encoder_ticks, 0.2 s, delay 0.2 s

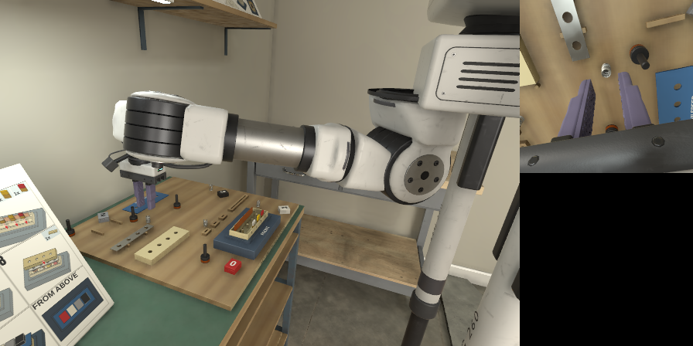R joints -34 98 102 82 80 80 43, 825 -59 73, 0 0 -100, 100 2 0, 26. Torso joints 679. Base. Camera 276 495 450, 35 -87 -36, -92 -39 5
1658,3169,3208,2984,2957,2954,2536,26,679,0,0,2048

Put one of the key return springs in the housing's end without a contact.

1662,3144,3228,2983,2977,2930,2532,25,679,0,0,2048
